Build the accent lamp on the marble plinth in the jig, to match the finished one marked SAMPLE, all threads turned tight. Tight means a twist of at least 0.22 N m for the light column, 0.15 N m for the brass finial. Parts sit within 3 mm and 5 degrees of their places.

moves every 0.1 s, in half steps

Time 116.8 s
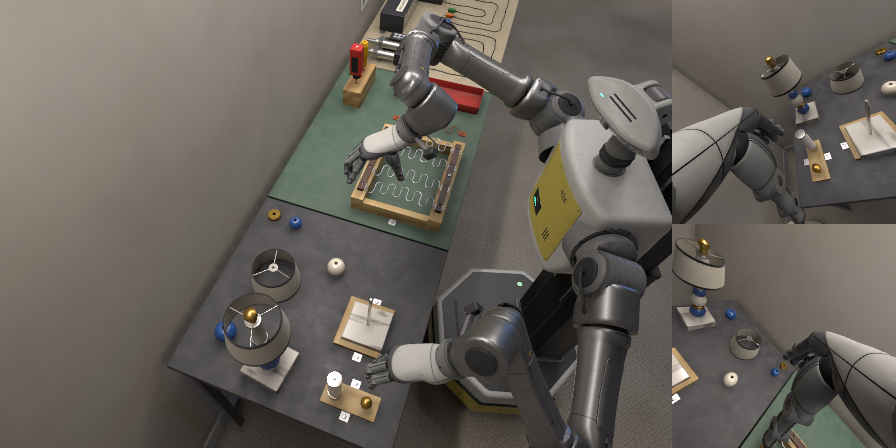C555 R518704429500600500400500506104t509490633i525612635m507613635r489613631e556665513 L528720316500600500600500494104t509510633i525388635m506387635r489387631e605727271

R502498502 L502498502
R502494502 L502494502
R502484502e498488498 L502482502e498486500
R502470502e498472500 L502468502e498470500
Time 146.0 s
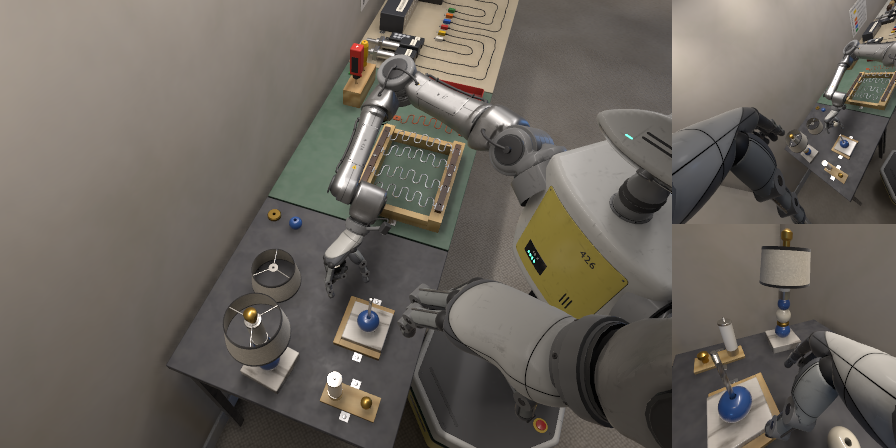C555 R502757383520586453408500460057t510500634i516599635m507547580r489543571e537684495 L530606286501600500568499427104t509510633i525388635m506387635r489387631e588622233

R443486584507552503500t502510500i500496500 L478400523500544502500e473410581
R443488584506552501500t501504500i500496500 L481400520500524502500e484408587
R443492583506552501500t501504500 L487400517498502502500e499408590
R443496583506554501500i500496500 L498400509498478502500e519408586
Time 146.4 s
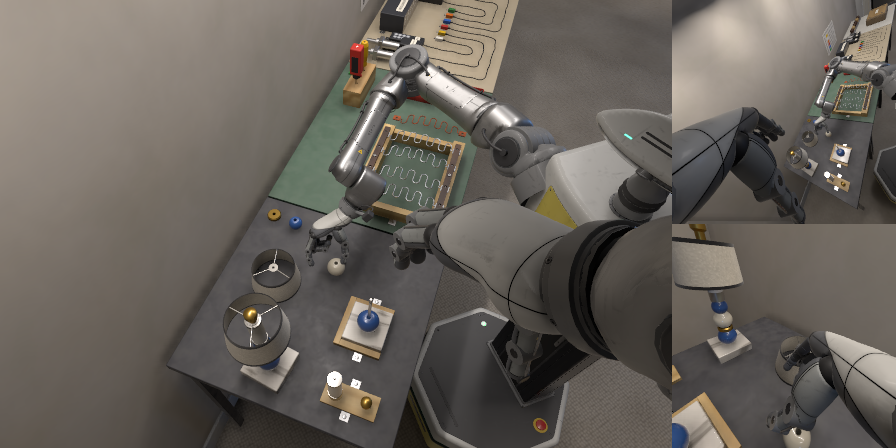C555 R488755400502588452400501498045t512508634i516592635m507547580r489543571e545680501 L525584291501600500553500415104t509510633i525388635m506387635r489387631e585603251

R445500582506552501500t500509500i500491500m500500497r500501498 L511400496498460502500e531418577
R445504582506552501500t500501500i500501500m500501500r500500501 L532412475498446502500e543436551
R444510578508552500500i500503500m500500501r500500501 L545430461498440502500e558450525
R444514578508554498500 L546448452500446502500e553464512
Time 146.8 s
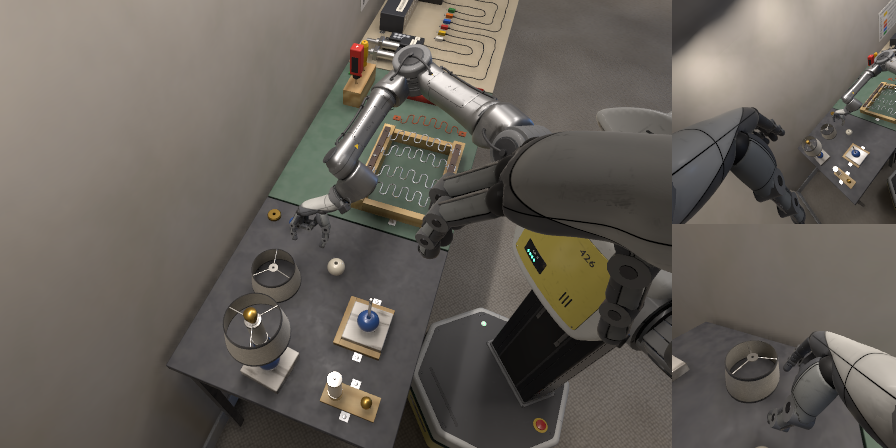C555 R473757420483590459408500539042t512511634i516591635m507547580r489543571e547681502 L531564287500600500581500442104t509510633i525388635m506387635r489387631e594588263

R444516578508554498500 L537464460500458502500e536478509
R446522580506556497500 L520482478498474500500e517490505
R447524584506558497500 Le505496503
R449526585506560497500
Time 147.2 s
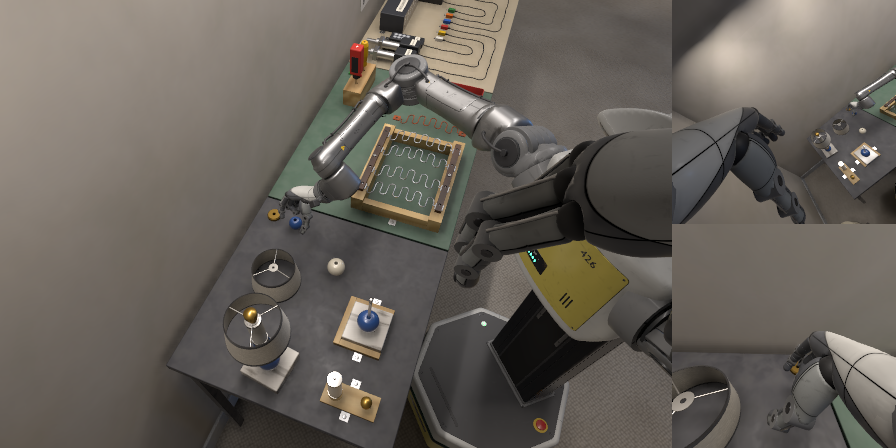C555 R460762438471591471431501573043t512510634i516591635m507547581r489543571e545687500 L534561283500600499589500455104t509510633i525388635m506387635r489387631e599585264

R453526583506562497500
R455526582505564495500
R458528579505564495500
R464524568503554495500
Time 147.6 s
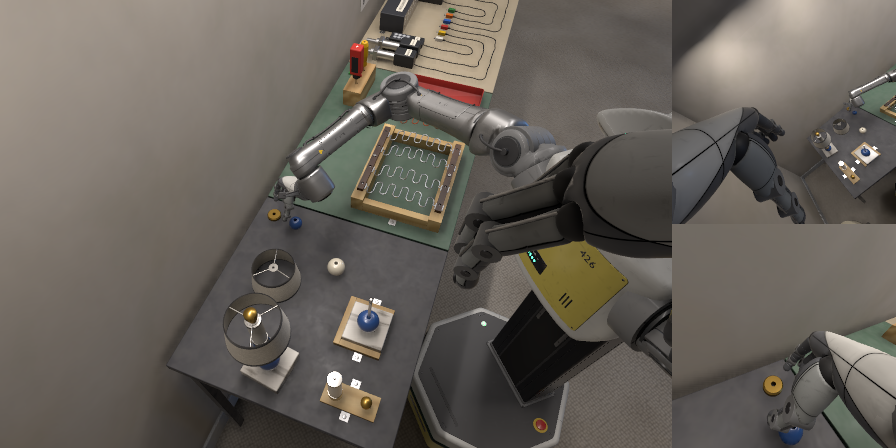C555 R450768456465593488470501595043t512510634i516591635m507547581r489543571e539695494 L535561283500600499589500455104t509510633i525388635m506387635r489387631e600585264

R471518550504542497500
R485508527502524500500
R497502507502508500500
R504498499
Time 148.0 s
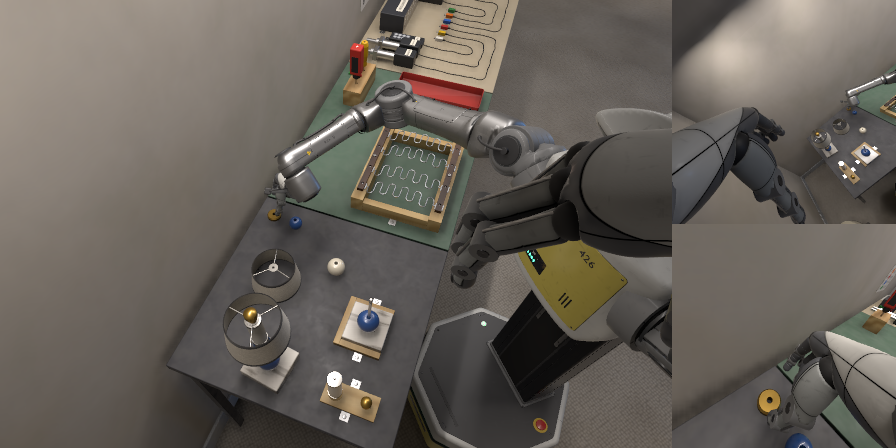C555 R447770462465593494484500599043t512510634i516591635m507547581r489543571e536699490 L534561283500600499589499455104t509510633i525388635m506387635r489387631e600585264

hold
hold
hold
hold
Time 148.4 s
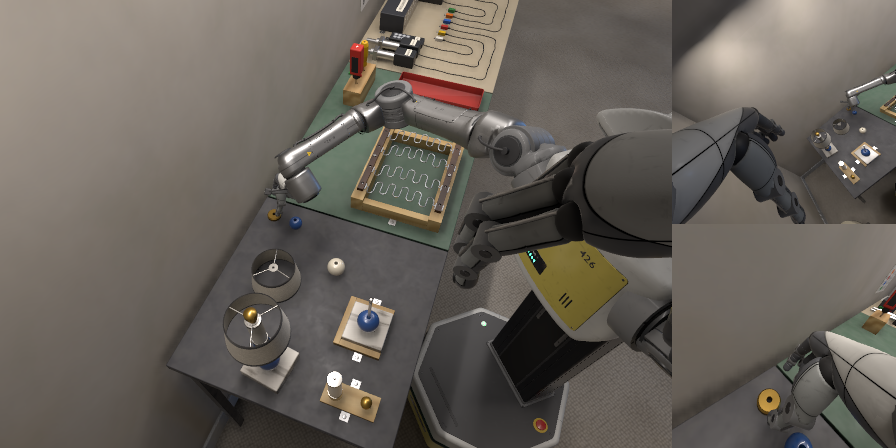C555 R447770462465593494484500599043t512510634i516591635m507547581r489543571e536699490 L534561283500600499589499455104t509510633i525388635m506387635r489387631e600585264

hold
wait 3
L506500497
R500496498 L505500495
hold
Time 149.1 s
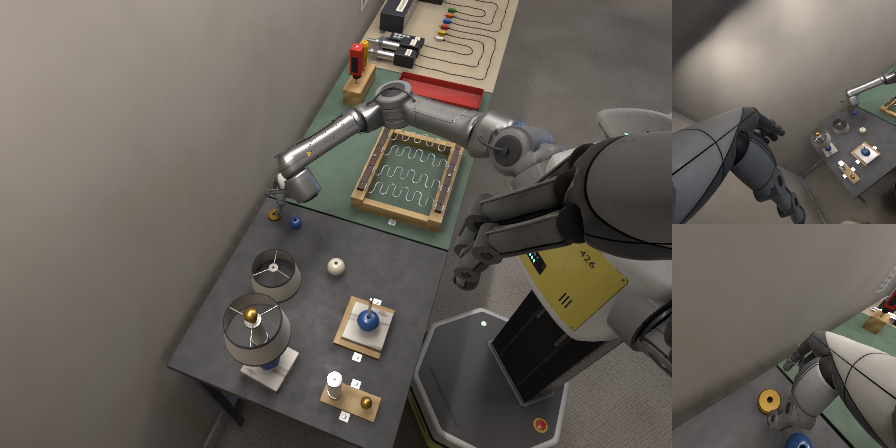C555 R447770462465593494484500599043t512510634i516591635m507547581r489543571e535699490 L535561283500600499589499455104t509510633i525388635m506387635r489387631e600585264

hold
R504496499
hold
R500506500t500502500i500497500
R496524499t501505500i500493500
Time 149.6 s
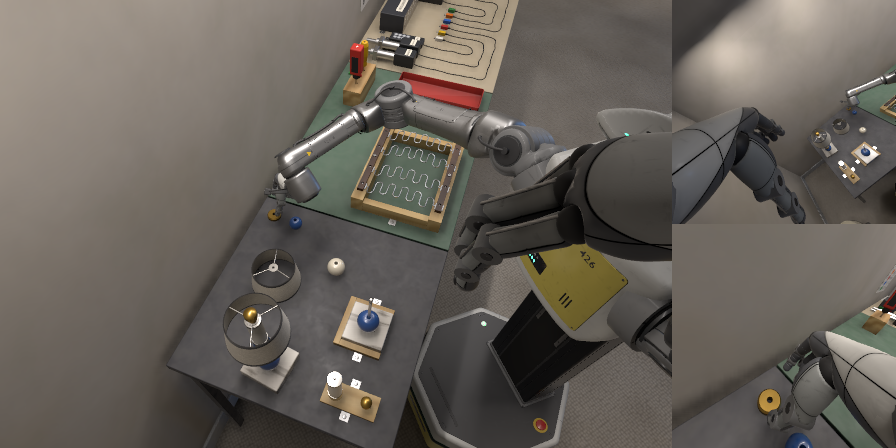C555 R447770462465593494484500599043t512510634i516591635m507547581r489543571e535699490 L535561283500600499589499455104t509510633i525388635m506387635r489387631e600585264

R493538497t501508500i500490500
R493544497t502509500i500489500
R495542497t501508500i500489500
R495538497t501507500i500495500
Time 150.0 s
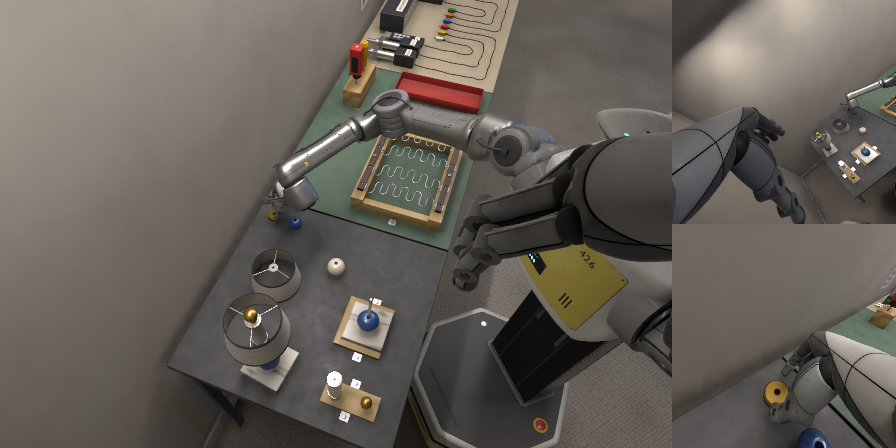C555 R445779461465594494484500599028t513519634i516579636m507547580r489543571e534704486 L535561283500600499589499455104t509510633i525388635m506387635r489387631e600585264

R498526498t501507500i500495500
R500510500t500498500i500498500
Rt500505499i501490498m500500498r500500499
Rt500507498i501489497m500500496r500500497
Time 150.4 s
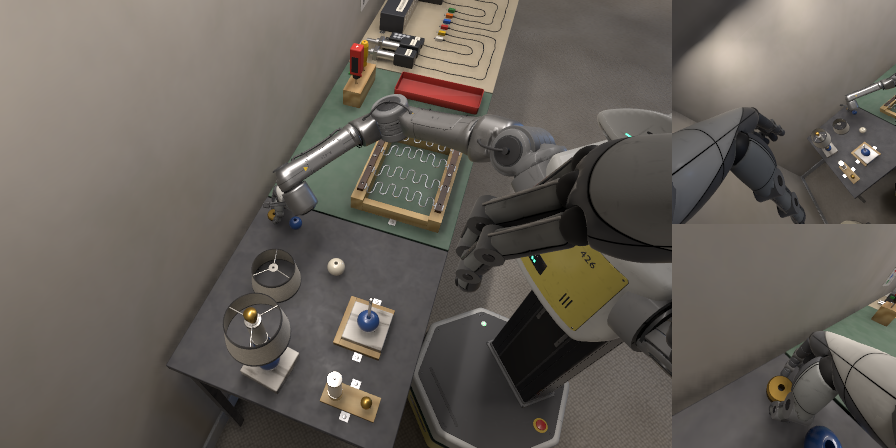C555 R444783461465593494484500599025t514520634i516577636m507547580r489543571e534706485 L535561283500600499589500455104t509510633i525388635m506387635r489387631e600585264

Rt501511498i501487497
Rt501513498m500500497r500500497
Rt501515498i501487498m500500497r500500497
Rt502516498i502486497m500500497r500500497
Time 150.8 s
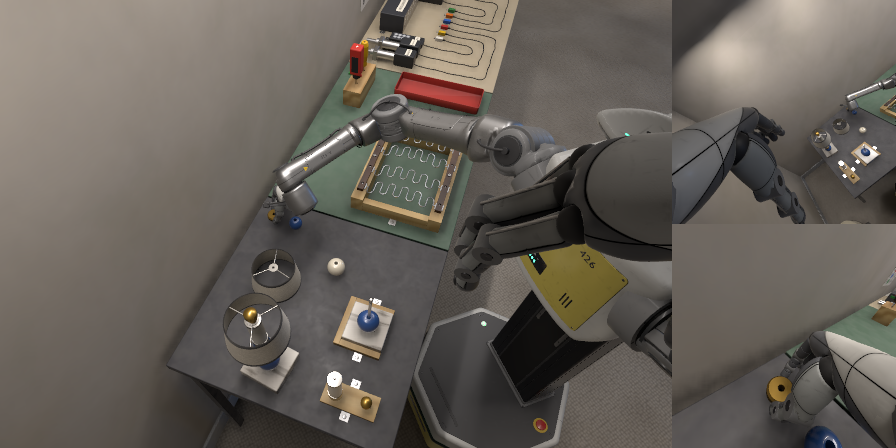C555 R444783461465593494484500599024t514520634i516574635m507547576r489543568e534706485 L535561283500600499589499455104t509510633i525388635m506387635r489387631e600585264

Rt501516497i502485496m500500497r500500497
Rt501517497i502483496m500500497r500501497
Rt501518496i502482495m500500497r500501497
R504484497t501518496m500500497
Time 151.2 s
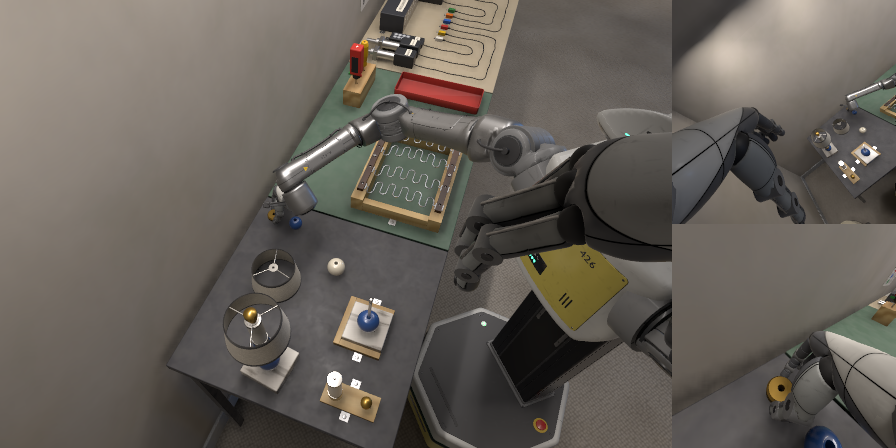C555 R444783461465593494484500599024t514521634i516574636m507547571r489544563e534706485 L535561283500600499589499455104t509510633i525388635m506387635r489387631e600585264

R507456493500502502500t501518496m500501497r500501498
R517434480500510502500t501513498i502488497r500501498
R535428461500518500500t501511499i502489498m500501498
R550430441500526500500t501513498i502487497r500501499
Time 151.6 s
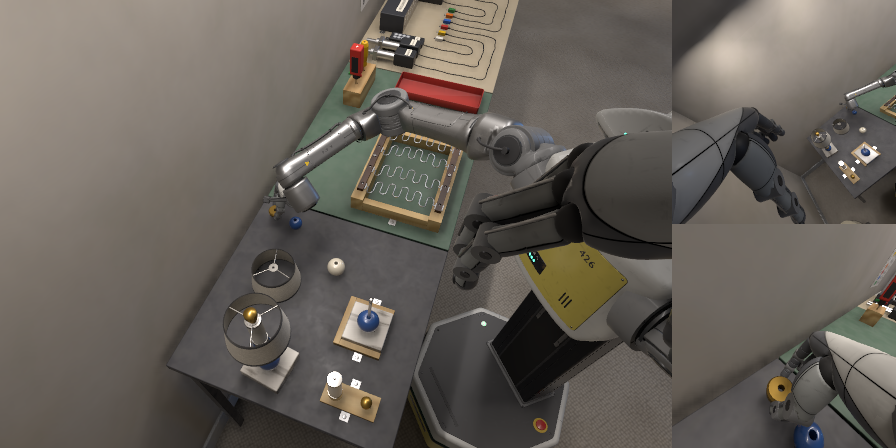C555 R448773457464593496491500600025t514521634i516575636m507548568r489545561e533702486 L535561283500600499589499455104t509510633i525388635m506387635r489387631e600585264

R558436432500530498500t501515497i502486496e463474477
R559442427502532498500t502517497i502484496e449460467
R560444429502534498500t502519496i502482495e446456462
R563446425500536498500t502519496e447462457
